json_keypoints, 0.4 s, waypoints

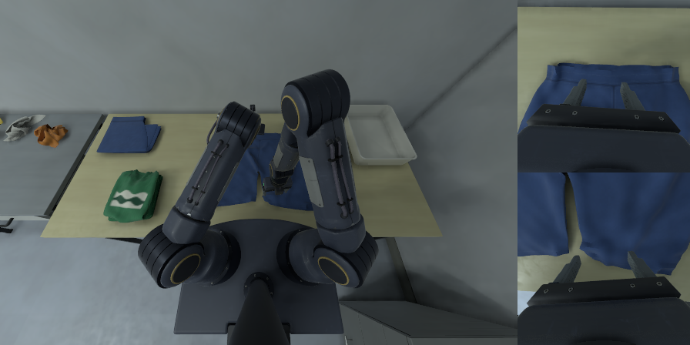R 332 -76 72, 1 1 -100, 16 -99 -1, 88. L 676 21 81, 51 -4 -86, -10 -100 -1, 64. Base. Head 0 62. Camera 38 0 813, 47 0 -88, 0 -100 0
{"right": {"points": [331.2, -77.5, 192.0, 322.9, -22.3, 72.7, 340.8, -129.2, 71.2]}, "left": {"points": [614.5, 26.1, 184.5, 671.6, -20.5, 80.9, 679.9, 62.8, 81.8]}, "base": [0.0, 0.0, 0.000], "head": [-0.001, 1.080]}

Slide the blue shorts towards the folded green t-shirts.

{"right": {"points": [330.9, -39.0, 183.8, 328.2, 15.2, 63.8, 334.3, -93.0, 63.7]}, "left": {"points": [634.5, 4.5, 166.6, 697.2, -39.2, 65.0, 700.0, 44.5, 65.3]}}
